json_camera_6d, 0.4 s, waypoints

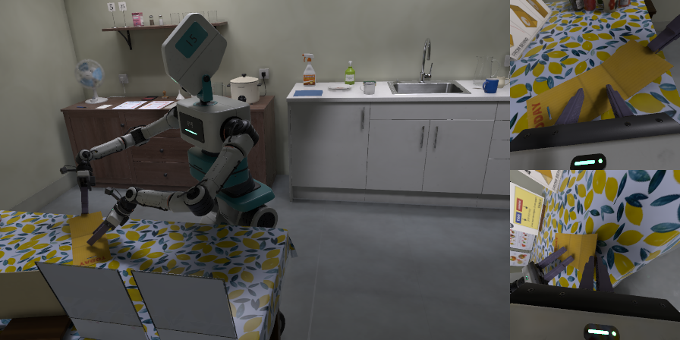R -729 179 1703, 18 91 -37, -26 41 87, 6. L -635 265 1566, -72 65 24, -3 -38 92, 55. Base. Camera 825, -6 -92 -38
{"right": {"position": [-0.729, 0.179, 1.703], "rotation": [-0.949, 0.057, -0.311, -0.262, 0.407, 0.875], "gripper": 0.006}, "left": {"position": [-0.635, 0.265, 1.566], "rotation": [-0.697, -0.655, -0.293, -0.031, -0.380, 0.924], "gripper": 0.055}, "base": [0.000, 0.000, 0.000]}

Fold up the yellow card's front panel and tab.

{"right": {"position": [-0.727, 0.170, 1.693], "rotation": [-0.946, 0.062, -0.317, -0.277, 0.352, 0.894], "gripper": 0.000}, "left": {"position": [-0.634, 0.268, 1.567], "rotation": [-0.702, -0.650, -0.292, -0.032, -0.380, 0.924], "gripper": 0.055}, "base": [0.000, 0.000, 0.000]}
